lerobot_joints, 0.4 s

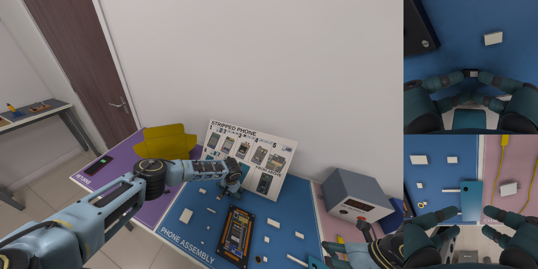R joints 69 99 -86 139 -101 76 -37, 297 -339 130, 0 1 -100, -20 -98 -1, 36, tips 19 -26 110, 19 26 110, -19 26 110, -19 -26 110. L joints 67 3 -95 59 67 -64 -54, 533 -26 -3, 16 -8 -98, 42 91 0, 20, tips 19 18 109, 19 -18 109, -19 -8 109, -19 8 109. Torso joints 782. Base. Camera 137 19 646, 77 20 -61, 25 -97 0
{"right_j1.pos": 68.6, "right_j2.pos": 99.5, "right_j3.pos": -85.9, "right_j4.pos": 139.2, "right_j5.pos": -100.7, "right_j6.pos": 76.1, "right_j7.pos": -37.5, "right_grip.pos": 32, "right_thumb_x.pos": 18.6, "right_thumb_y.pos": -25.9, "right_thumb_z.pos": 110.2, "right_index_x.pos": 18.6, "right_index_y.pos": 26.2, "right_index_z.pos": 110.5, "right_middle_x.pos": -18.6, "right_middle_y.pos": 25.7, "right_middle_z.pos": 110.0, "right_ring_x.pos": -18.6, "right_ring_y.pos": -25.8, "right_ring_z.pos": 110.0, "left_j1.pos": 67.3, "left_j2.pos": 3.4, "left_j3.pos": -95.4, "left_j4.pos": 58.5, "left_j5.pos": 67.2, "left_j6.pos": -64.3, "left_j7.pos": -53.5, "left_grip.pos": 18, "left_thumb_x.pos": 18.5, "left_thumb_y.pos": 17.7, "left_thumb_z.pos": 109.1, "left_index_x.pos": 18.6, "left_index_y.pos": -18.0, "left_index_z.pos": 109.1, "left_middle_x.pos": -18.6, "left_middle_y.pos": -7.6, "left_middle_z.pos": 109.2, "left_ring_x.pos": -18.6, "left_ring_y.pos": 7.6, "left_ring_z.pos": 109.3, "t1.pos": 782.3, "forward.pos": 0.0, "left.pos": 0.0, "turn_left.pos": 0.0}

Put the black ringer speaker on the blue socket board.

{"right_j1.pos": 68.6, "right_j2.pos": 99.5, "right_j3.pos": -85.9, "right_j4.pos": 139.2, "right_j5.pos": -100.7, "right_j6.pos": 76.1, "right_j7.pos": -37.5, "right_grip.pos": 32, "right_thumb_x.pos": 18.6, "right_thumb_y.pos": -26.1, "right_thumb_z.pos": 109.9, "right_index_x.pos": 18.6, "right_index_y.pos": 26.9, "right_index_z.pos": 110.6, "right_middle_x.pos": -18.6, "right_middle_y.pos": 26.3, "right_middle_z.pos": 109.9, "right_ring_x.pos": -18.6, "right_ring_y.pos": -26.3, "right_ring_z.pos": 109.9, "left_j1.pos": 67.7, "left_j2.pos": 4.0, "left_j3.pos": -95.3, "left_j4.pos": 59.7, "left_j5.pos": 67.3, "left_j6.pos": -64.7, "left_j7.pos": -53.1, "left_grip.pos": 11, "left_thumb_x.pos": 18.5, "left_thumb_y.pos": 14.7, "left_thumb_z.pos": 107.1, "left_index_x.pos": 18.6, "left_index_y.pos": -14.0, "left_index_z.pos": 107.1, "left_middle_x.pos": -18.6, "left_middle_y.pos": -5.1, "left_middle_z.pos": 106.4, "left_ring_x.pos": -18.6, "left_ring_y.pos": 5.1, "left_ring_z.pos": 106.5, "t1.pos": 782.3, "forward.pos": 0.0, "left.pos": 0.0, "turn_left.pos": 0.0}
